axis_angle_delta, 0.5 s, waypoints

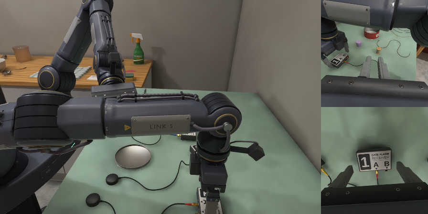R 677 -141 44, 0 0 -100, 14 -99 0, 104. L 464 -120 195, 46 -79 -41, -86 -50 0, 15. Camera 640 -515 467, -18 87 -46, 98 21 1

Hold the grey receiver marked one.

right position: 0.0 -0.1 -2.7; rotation: 0.05 -0.85 -0.52 0.1
left position: 0.0 0.0 0.0; rotation: -0.99 -0.12 -0.04 0.4
